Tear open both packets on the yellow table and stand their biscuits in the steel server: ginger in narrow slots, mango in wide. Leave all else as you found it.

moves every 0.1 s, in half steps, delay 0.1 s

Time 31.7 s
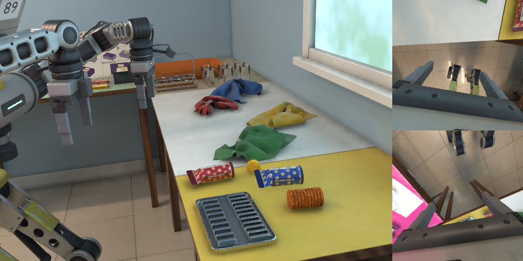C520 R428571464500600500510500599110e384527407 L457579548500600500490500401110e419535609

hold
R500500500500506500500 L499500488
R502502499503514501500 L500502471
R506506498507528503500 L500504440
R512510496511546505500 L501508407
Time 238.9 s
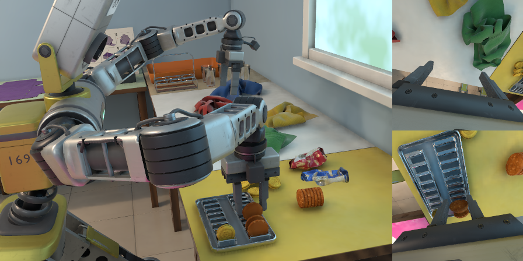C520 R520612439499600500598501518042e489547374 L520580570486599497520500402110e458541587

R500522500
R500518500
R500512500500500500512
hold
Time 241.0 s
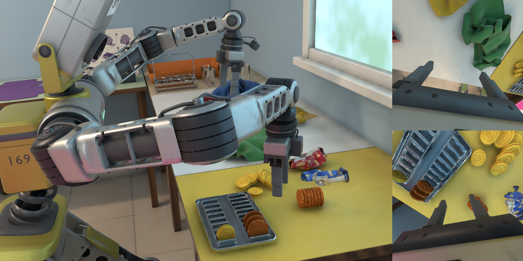C520 R539606451499600499533501595054e499547391 L520580570486599497520500402110e458541587

R541504525502436499500
R532504519501454497500
R520506511499474498500
R509504506500488500500
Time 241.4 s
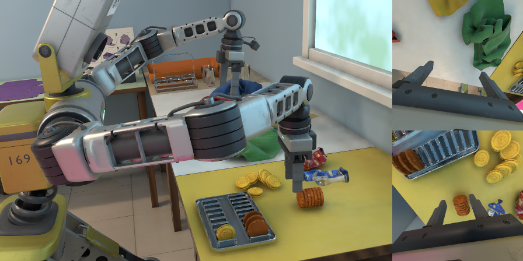C520 R547607456500600499494501600054e503550398 L520580570486599497520500402110e458541587

hold
hold
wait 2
R502512499500502500500
R502526499
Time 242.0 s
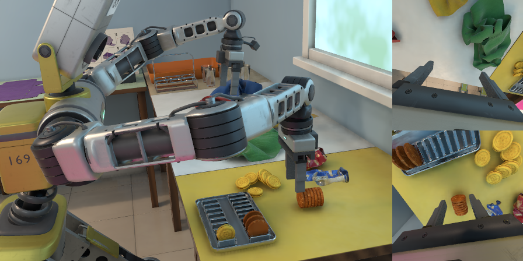C520 R548608456500600500491500600054e504550400 L520580570486599497520500402110e458541587

R502538499502502499500
R503540501
R504532499
R503522501
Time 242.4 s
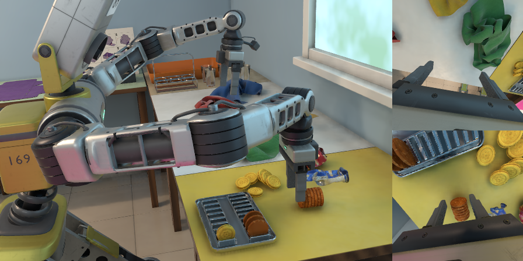C520 R548614456500600500492500600054e504553399 L520580570486599497520500402110e458541587

R500510500
R500504500
hold
R500500500500502500486
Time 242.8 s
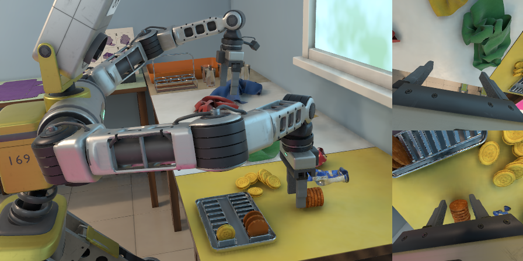C520 R549617456500600500492500600054e504555400 L520580570486599497520500402110e458541587

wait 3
R500500500500500500497
hold
hold
R498488501
R494472499e497478499
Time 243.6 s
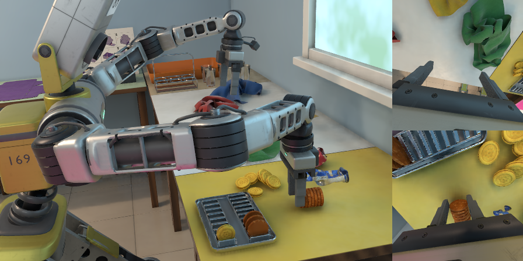C520 R549617456500600500493500600042e504555400 L520580570486599497520500402110e458541587

R488452496500510500500
R478438493500526500500
R467446487498544501500
R461462483498560501500
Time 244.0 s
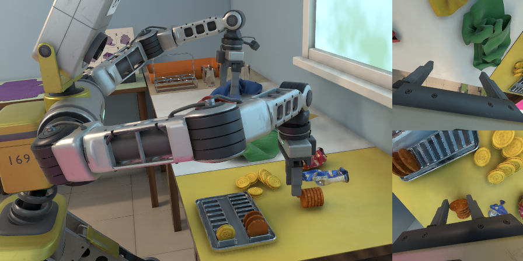C520 R546608456500600500501500600042e503549398 L520580570486599497520500402110e458541587

R460482481500568500500
R459492482500570500500
R459498482500570500500
R460500481500570500500e482490471
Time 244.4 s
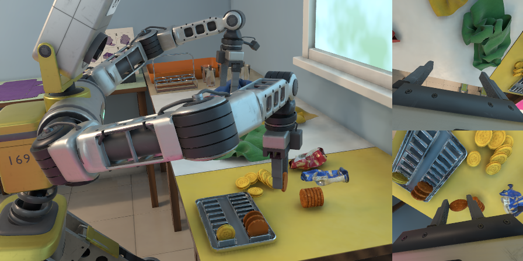C520 R537603452500600500547500588042e499546391 L520580570486599497520500402110e458541587

R460502481501570502500e481486472
R459504482501570502500
R455516480500570500500
R451528478500566500500
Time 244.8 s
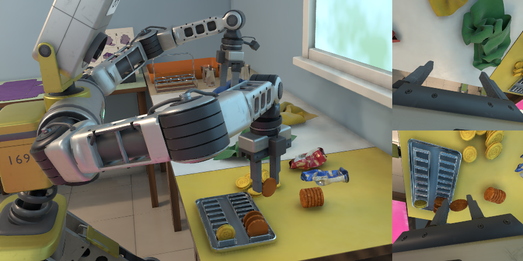C520 R529604448500600500584500554042e495543384 L520580570486599497520500402110e458541587

R458532481500548500500
R469526487501530502500
R485516493499514503500
hold
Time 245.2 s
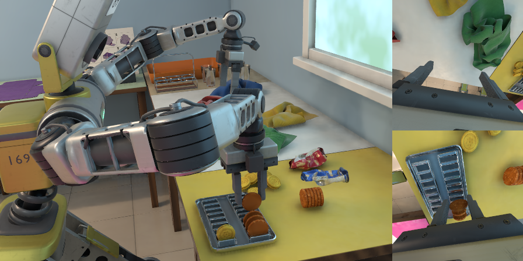C520 R520609444500600500598500520042e491545378 L520580570486599497520500402110e458541587

R500500500500500500500
hold
hold
hold
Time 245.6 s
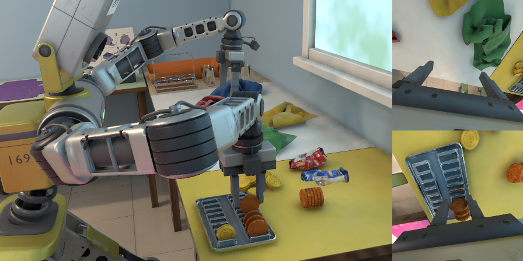C520 R519610444499600500598501518042e491545378 L520580570486599497520500402110e458541587

R501504497499498498500
R501510497
R499514498497498499500
R499518498
R500520500
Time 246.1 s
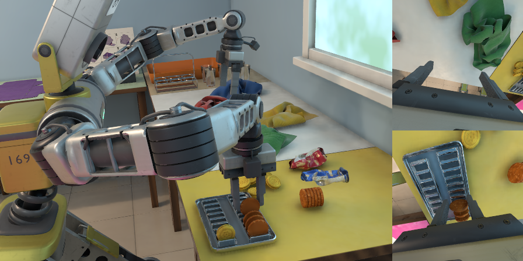C520 R520612443500600499598500519042e492546378 L520580570486599497520500402110e458541587

R500522500
R500518500
R500512500502500499512
R500504500
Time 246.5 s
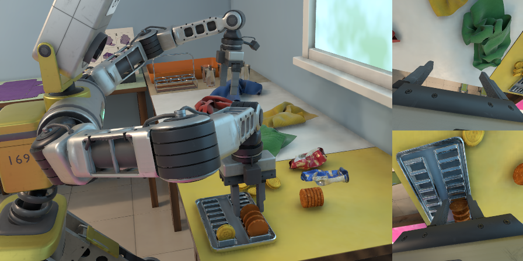C520 R520616443500600498598500520042e492548378 L520580570486599497520500402110e458541587

R500502500500500500500
hold
hold
hold
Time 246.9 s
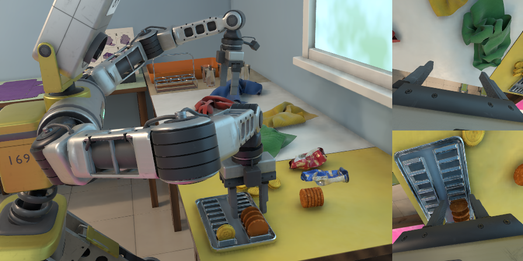C520 R520616443501600499598500520054e492548378 L520580570486599497520500402110e458541587

R500488500
R502474503500498500500
R510458508500486500500e498476508
R519450514500470500500
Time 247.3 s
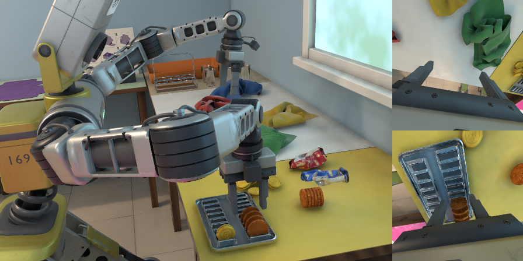C520 R520613443500600499598500521054e492547378 L520580570486599497520500402110e458541587

R533462516500452500500
R542484519500438500500
R548498520501432502500
R551500521500430500500
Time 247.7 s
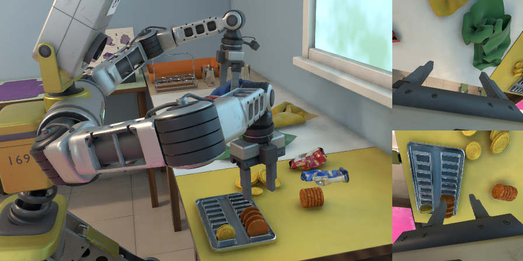C520 R527607447501600499583500556054e494544382 L520580570486599497520500402110e458541587

R550500519500428500500
R550500519500428500500
R550500519500430500500e519502538
R548500520500430500500
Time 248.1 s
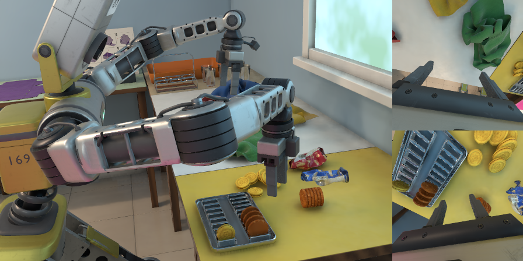C520 R538606451500600500544500590054e499547390 L520580570486599497520500402110e458541587

R548500520502432499500
R546504517502436499500
R535506512500454500500
R524506510500474500500
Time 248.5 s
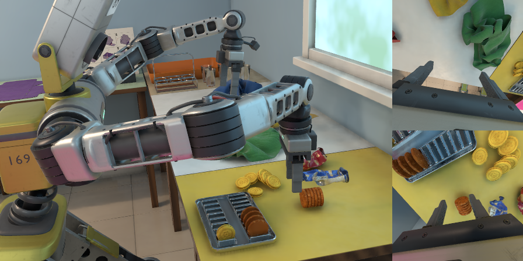C520 R548607455500600500498500600054e503549398 L520580570486599497520500402110e458541587

hold
R504502502499496498500
R500500500
hold
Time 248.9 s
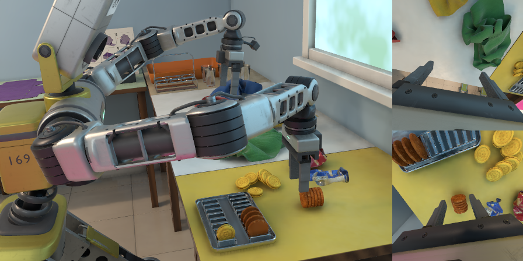C520 R550608456500600500490500599054e504550401 L520580570486599497520500402110e458541587

hold
hold
R500512500500502500500
R502526499
R502538499500502500500
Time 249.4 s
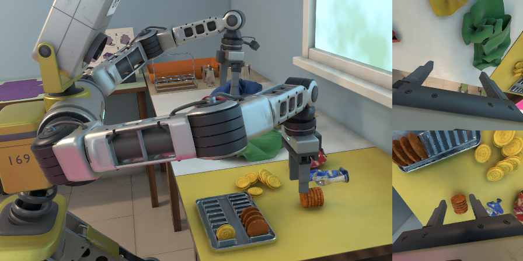C520 R550609456500600500491500600054e504550401 L520580570486599497520500402110e458541587

R503540501
R503532501
R503522501
R501510502
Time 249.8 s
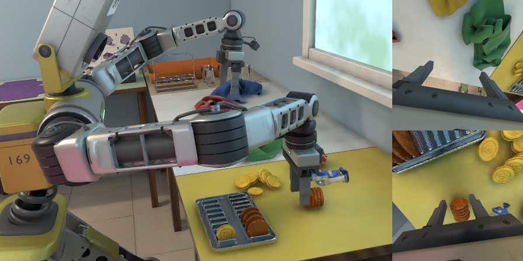C520 R550617456500600500491500600054e505554401 L520580570486599497520500402110e458541587

R500504500
hold
R500500500500500500486
R500500500
hold
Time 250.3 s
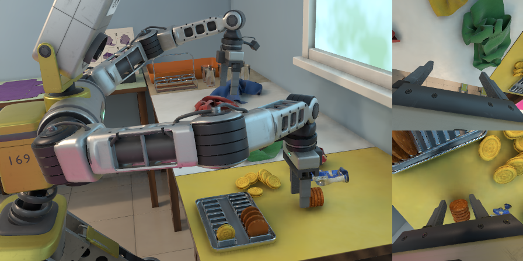C520 R551618456500600500491500600042e505554401 L520580570486599497520500402110e458541587

hold
R500500500500500500497
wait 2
R497488499
R494472499500502500500
R486450497502512499500
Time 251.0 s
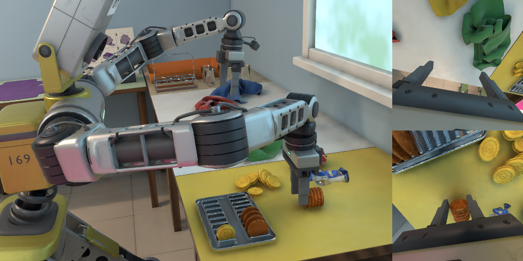C520 R550616456500600500492500600042e505554401 L520580570486599497520500402110e458541587

R477438494501526502500
R465444492501546502500
R457462491500562500500e482470471
R455482487500568500500e481474469
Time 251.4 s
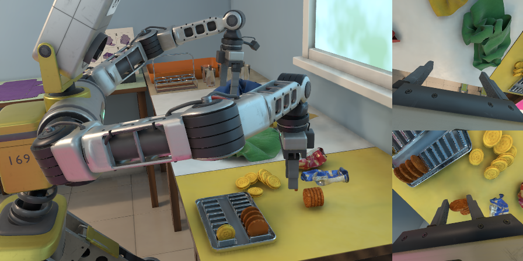C520 R544605455500600501517499599042e502549397 L520580570486599497520500402110e458541587

R455494487501570502500
R455500487501572502500
R457500486500572500500
R458500488500572500500
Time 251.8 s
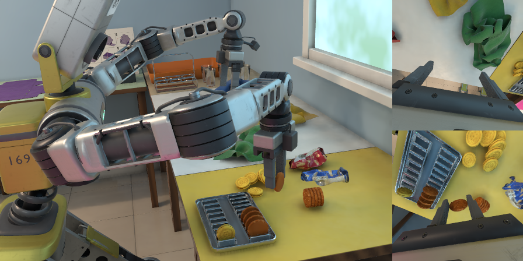C520 R535603452501600501563499577042e499545390 L520580570486599497520500402110e458541587

R456504489500572500500
R449516486501570502500e483492475
R445528484501564502500
R455530487500548500500
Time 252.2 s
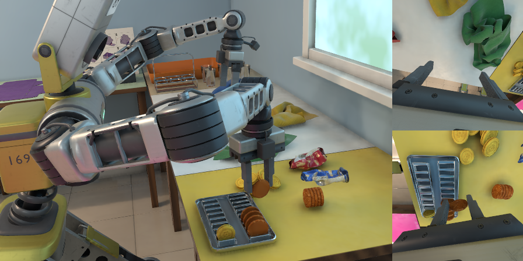C520 R525605449501600501593499536042e495543384 L520580570486599497520500402110e458541587

R468528493498530501500
R483518497499514503500
hold
hold
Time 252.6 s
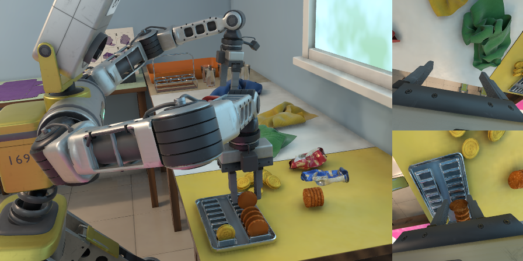C520 R519610448500600500598500517042e493544381 L520580570486599497520500402110e458541587

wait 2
R499504498500498500500
R499508496502496499500
R499512496
R501516497
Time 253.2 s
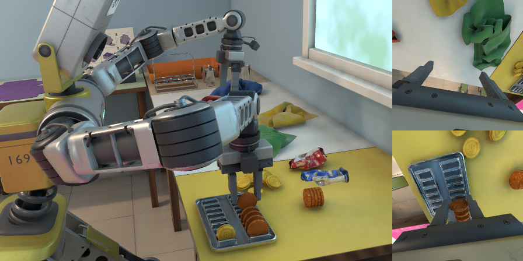C520 R519611447500600501598500519042e493545381 L520580570486599497520500402110e458541587

R500520500
R500522500
R500518500
R500514500500500500512
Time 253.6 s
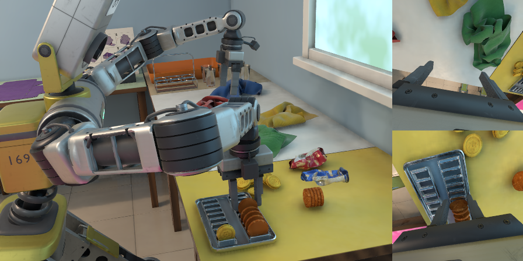C520 R519614447501600501598499519042e493546380 L520580570486599497520500402110e458541587

hold
hold
hold
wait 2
R500488500
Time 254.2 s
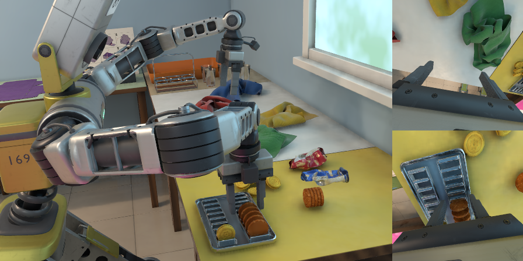C520 R519616447501600501598499519054e494547380 L520580570486599497520500402110e458541587

R502474503500498500500
R510458508500486500500
R521450510500470500500
R535464512500452500500e509488520
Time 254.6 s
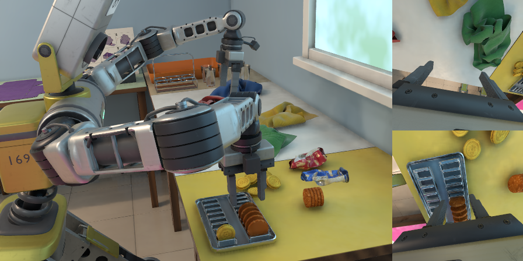C520 R520610448501600501597499526054e493545381 L520580570486599497520500402110e458541587

R548484513498438501500e517496527
R553498514498432501500e520502532
R553500514500430500500
R552500512499428498500
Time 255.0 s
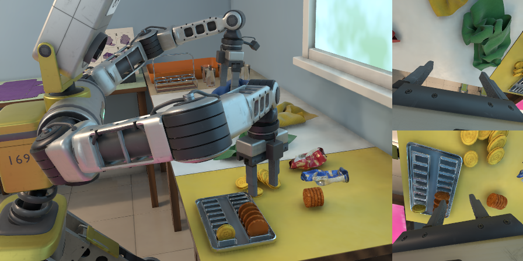C520 R530606451499600501576500565054e496544386 L520580570486599497520500402110e458541587

R552500512501428497500
R553502514500428500500
R553500514500430500500
R553500514500432500500
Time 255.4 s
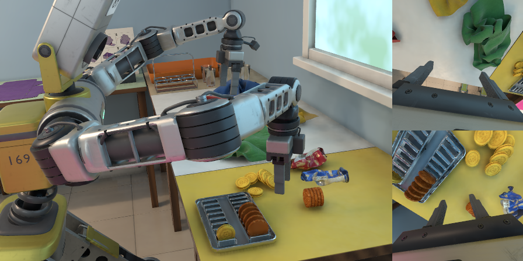C520 R542606454499600500532500595054e500547393 L520580570486599497520500402110e458541587

R550504512499438498500
R538506510501454497500
R523506506502474499500
R511502502500488500500
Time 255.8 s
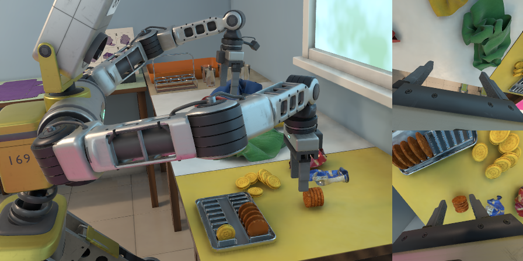C520 R551607456500600501494499600054e504550401 L520580570486599497520500402110e458541587

hold
hold
hold
hold
R502514499499502498500
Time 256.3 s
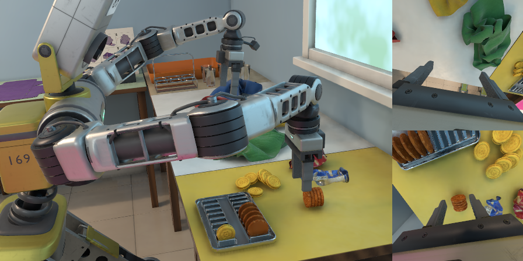C520 R551607457500600500491500600054e504550402 L520580570486599497520500402110e458541587

R503528501499504498500
R503538501
R504540499
R502534499502502499500
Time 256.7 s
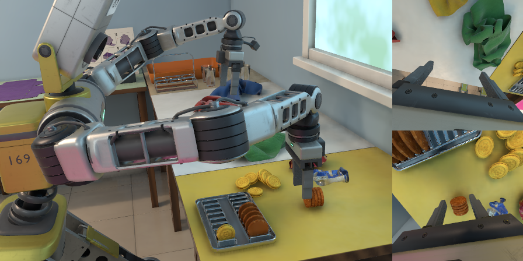C520 R552613457500600500493500600054e505552402 L520580570486599497520500402110e458541587

R502524499e502506499
R500510500500500500500e501500502
Re499496503
R500500500
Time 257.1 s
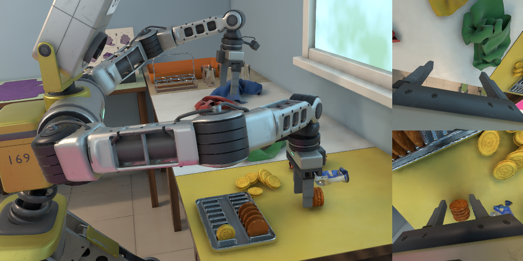C520 R552618457500600500493500600054e505554402 L520580570486599497520500402110e458541587

hold
hold
R500500500500500500486
hold
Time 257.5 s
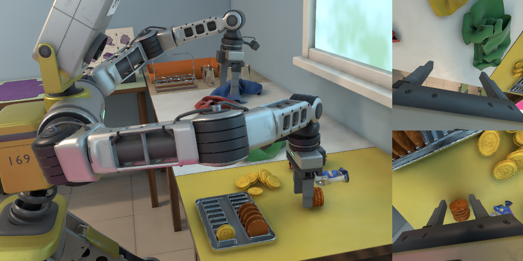C520 R552618456500600500493500600048e505554402 L520580570486599497520500402110e458541587

hold
hold
R500500500500500500497
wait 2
R498488501
R496472501500502500500
R484450499500512500500
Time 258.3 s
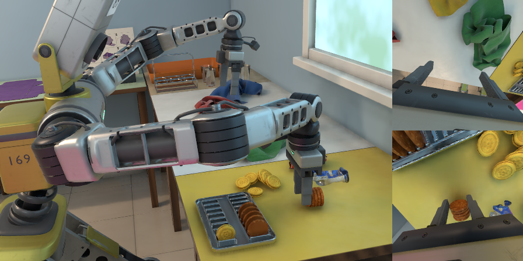C520 R552616457500600500493500600042e505554402 L520580570486599497520500402110e458541587

R473438497500526500500
R462444495500544500500
R453462496500560500500
R451482495501570502500
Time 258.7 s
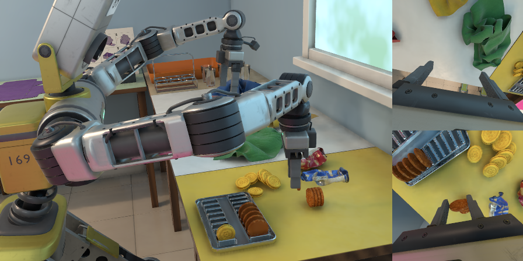C520 R546605456501600500517500598042e503548399 L520580570486599497520500402110e458541587

R451494495501572502500
R452500494500572500500e486484476
R452500494500572500500e484482477
R451500492501572502500e484484477
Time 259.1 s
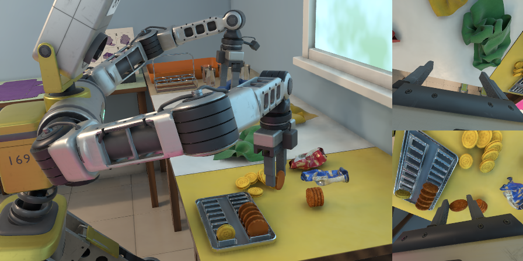C520 R535603454501600500564500576042e500544393 L520580570486599497520500402110e458541587

R449504494501572502500
R445516494498568501500
R442528494498562501500
R452532494501546502500
